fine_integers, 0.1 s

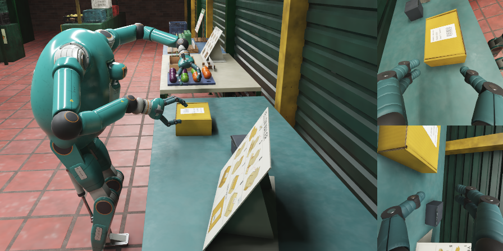R 443 -182 927, 87 39 -31, 28 12 95, 59, tips 0 -39 145, 12 37 147, -12 37 147. L 492 223 962, 15 -69 -70, -95 10 -30, 79, tips 0 49 145, 12 -47 146, -12 -48 147. Base. Camera 454 -1526 1410, 1 93 -37, 100 -2 -1
44259,-18183,92659,11569,17889,13041,5869,0,-3857,14544,1152,3727,14667,-1151,3718,14669,49186,22327,96232,16388,-20485,9820,7909,0,4869,14508,1151,-4735,14649,-1152,-4766,14653,0,0,0

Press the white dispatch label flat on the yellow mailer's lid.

done
